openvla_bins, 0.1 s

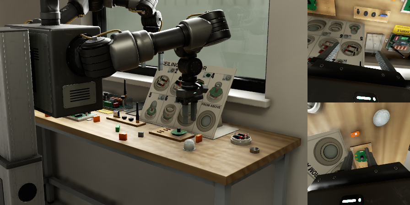R 139 64 1664, 1 97 23, -69 17 -71, 36. L -8 -163 1925, 1 97 23, -64 -17 75, 110. Base. Camera 526, -1 -97 -23

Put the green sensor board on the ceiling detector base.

121 130 136 128 128 128 83 128 128 128 128 128 128 255 128 128 128
